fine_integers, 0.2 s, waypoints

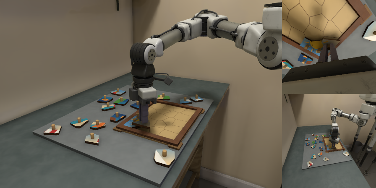R 608 102 64, 0 0 -100, -78 63 0, 10. Base. Camera 294 650 390, 48 -81 -35, -86 -50 -1
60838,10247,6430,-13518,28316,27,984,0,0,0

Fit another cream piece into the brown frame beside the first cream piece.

60838,10247,5830,-13478,28332,25,9,2,3,0
